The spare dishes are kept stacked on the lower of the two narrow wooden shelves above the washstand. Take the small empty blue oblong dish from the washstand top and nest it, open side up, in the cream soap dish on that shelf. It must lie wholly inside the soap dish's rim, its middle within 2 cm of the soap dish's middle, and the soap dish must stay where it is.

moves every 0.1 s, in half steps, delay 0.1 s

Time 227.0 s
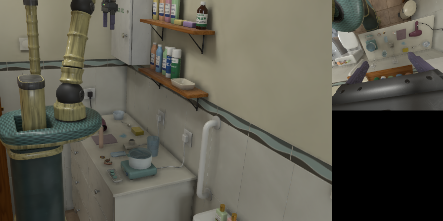C519 R426550705500600500454500589110e409521634

hold
R502514500500506502500
R506536497499512504500
R510566497499524506500
R514594496497534508500
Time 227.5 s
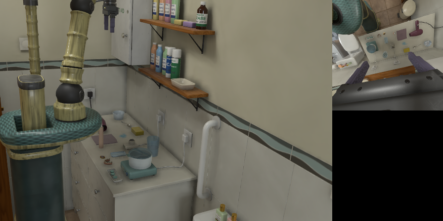C519 R427558704498600499463500593110e409520631

R515614494497542510500
R518624496498546512500
R518626496499546512500
R519628494499546512500
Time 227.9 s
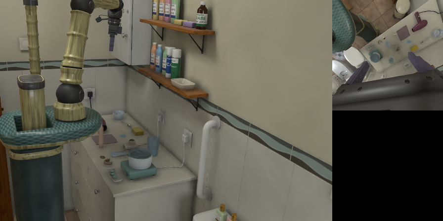C519 R430585703489599499495500600110e411520630

R519628494501546512500
R518626496501546512500
R518626496503546512500
R519626494505546511500
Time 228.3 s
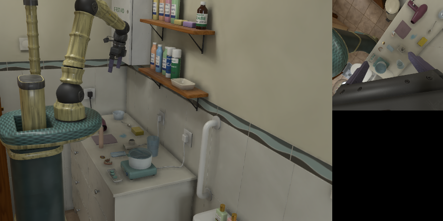C519 R434610702481598504525501597110e414521633

R519626494505546509500
R518626496505544509500
R516628496507540509500
R516628496507538507500
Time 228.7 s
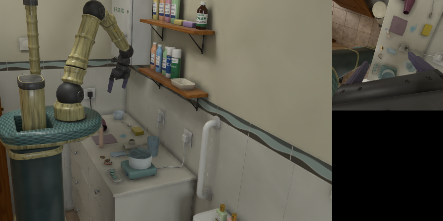C519 R438641701476596517559500581110e423528645

R514626496507536505500
R512626497507534505500e586564546
R510608497507528505500
R506576497504518503500
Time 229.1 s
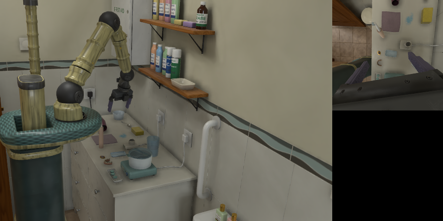C519 R440668700477594527577500563110e441541654

R504552498504512501500
R502548500504510500500
R502550500502510502500
R504556498500512502500
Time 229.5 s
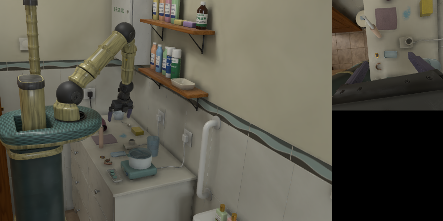C519 R441680700479593531582500557110e460553651

R504562498502512502500e628610446
R504564500504512501500e607616455
R504568501504514501500e575610473
R502586502504514501500e560622482
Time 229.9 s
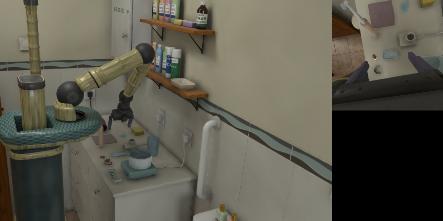C519 R442694700481592534588500548110e482576643

R500604502504514501500e556646481
R500596498504512501500e542634481
R500570498504510501500
R500542498502506500500
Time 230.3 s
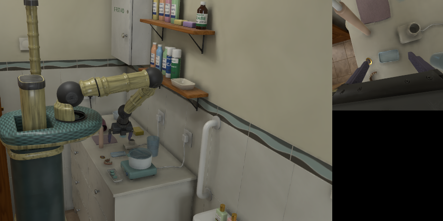C519 R442713700483591539592500540110e491603639

R500522500
R500510500
hold
hold
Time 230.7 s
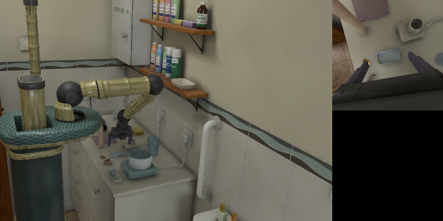C519 R442717700483591539592500539110e491607639

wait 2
R498516502500502500490
R495532505
R493550505500502500500
R495558507
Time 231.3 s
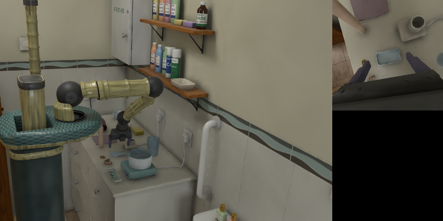C519 R441721701484591539592500538100e491614639

R495552505
R497538504
R498524502
R498514500
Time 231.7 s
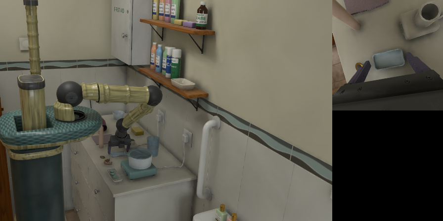C519 R440732702484591539592500538100e490623640

hold
R500500500
R500500500500500500485
hold
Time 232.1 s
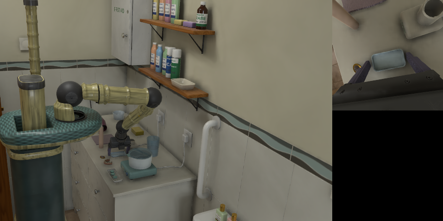C519 R440733702484591539593500538099e490623640

hold
hold
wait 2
R502480498500500500504
R503456496
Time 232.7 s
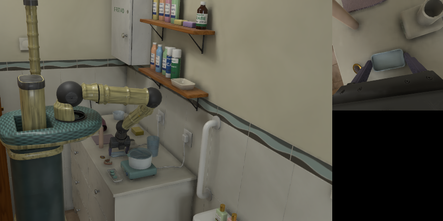C519 R440731702484591539592500538089e490622640

R507426491500502500500
R508404485500506502500
R517388478500512502500
R529380470500518500500
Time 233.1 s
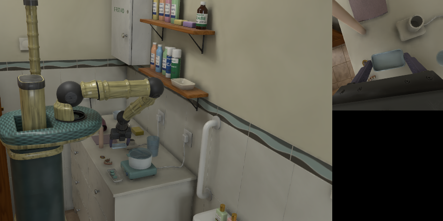C519 R443712699485590540594500533089e493604635

R538382463500528500500
R543386458502536500500
R549386456502538500500
R551388455502538500500
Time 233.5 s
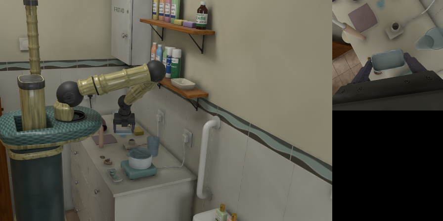C519 R452687690496590543600500510089e492581619

R549388456502540500500
R549388456502540500500e448384422
R549388456502540500500e429378428
R549388456502540500500e404372437
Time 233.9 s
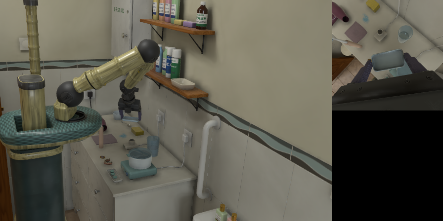C519 R464662680509589544598500479089e481555602

R547392458502538500500e383374452
R545396460502536500500e369384466
R544402464502534500500e388416461
R542408467500532500500e417450450
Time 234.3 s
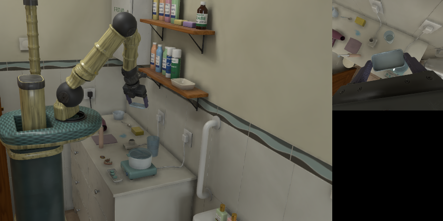C519 R473639671521589541589500454089e455531593

R546408464500532500500e436470441
R547402460502536500500e444480436
R555396459502540498500e450488442
R570398465502540498500e465494460
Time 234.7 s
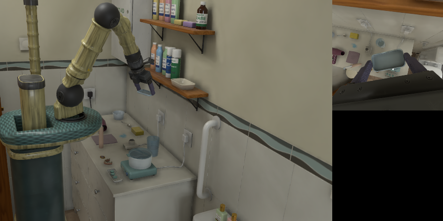C519 R484618663532588534573500432089e442526579

R588408475502538498500
R608426491502536498500
R617448504503530496500
R617472516503524494500
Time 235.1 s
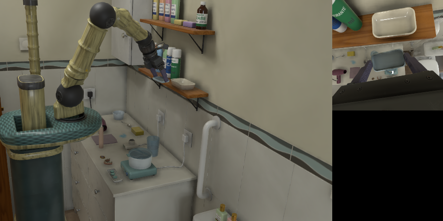C519 R506602660541587526553500415089e445527580

R609488521503518494500
R585500522501510494500
R559506517501506496500
R533506510
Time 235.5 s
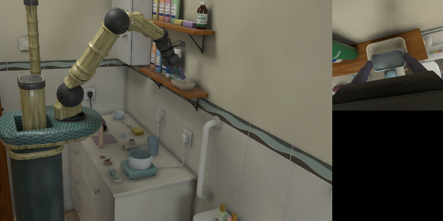C519 R525601665546586523545500411089e456532586

R517502506
R506500503500500498500
hold
R498500500
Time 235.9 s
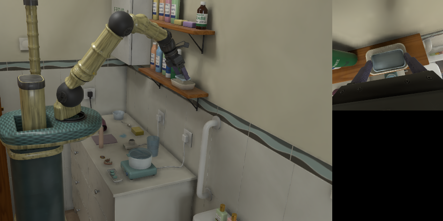C519 R527601666547585523545500410089e458533587

hold
R500502500
R503510506499498504500
R503522512495498511500
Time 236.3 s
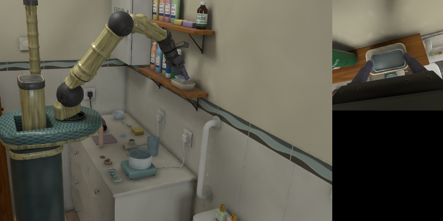C519 R527602666546586523545500411089e459534587

R503534512496498513500
R503538510495498511500
R502532504497498506500
R500520502499500504500
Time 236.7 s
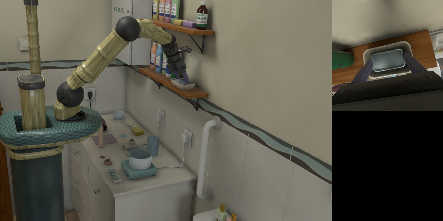C519 R528610668539590521546500411089e466539590

R500514500498500502500
R500510500498500502500
hold
R500502498500500500510
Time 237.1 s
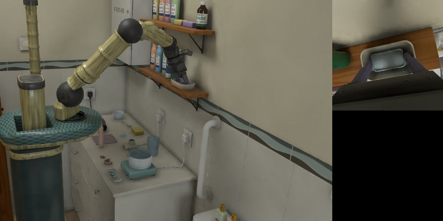C519 R528612668538591519546500411089e467540590

R500502498500500500503
hold
hold
hold
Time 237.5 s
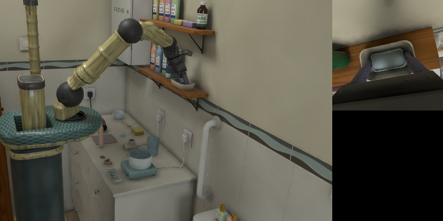C519 R528612668538591519546500411092e467540590

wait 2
R496486499502500500500
R489470495504500498500
R478456489503500494500
R466448484503500494500
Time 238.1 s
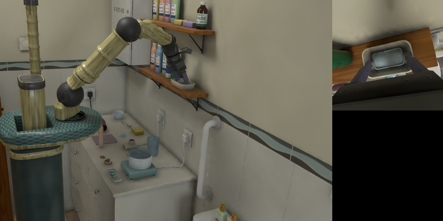C519 R527608667539590521546501411092e465538589

R446456474503500494500
R427468463
R414478456501500496500
R414484456502500498518
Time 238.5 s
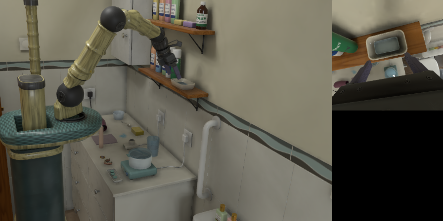C519 R514599661543587523546500411092e451529584

R431490464500500498500
R453494476
R472496485
R485496492
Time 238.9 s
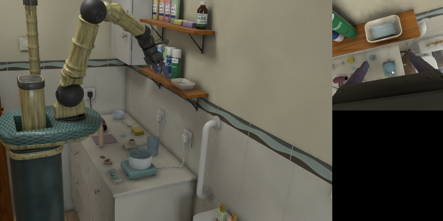C519 R500597654545587523546500411110e432522578

hold
hold
hold
hold
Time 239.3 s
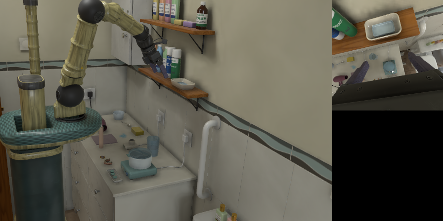C519 R499597653544587523546500411110e432522577

hold
hold
hold
hold
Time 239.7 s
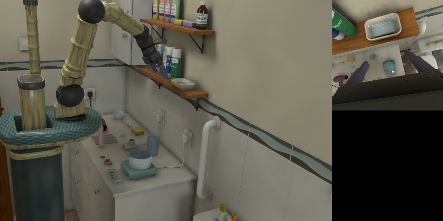C519 R499597653544587523546500411110e432522577

hold
hold
hold
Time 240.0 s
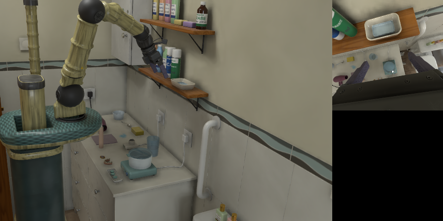C519 R499597653544587523546500411110e432522577

hold
hold
hold
hold
hold
hold
hold
hold
hold
hold
hold
hold
hold
hold
hold
hold
hold
hold
hold
hold
hold
hold
hold
hold
hold
hold
hold
hold
hold
hold
hold
hold
hold
hold
hold
hold
hold
hold
hold
hold
hold
hold
hold
hold
hold
hold
hold
hold
R498500500502500500500
hold
hold
R500498500
R498498500
R494498499
R496498497
R502500498
R506500499
R502498498
hold
hold
R499502504
R499502504
R498498502
hold
hold
hold
hold
hold
hold
hold
hold
hold
R500500498
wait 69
done
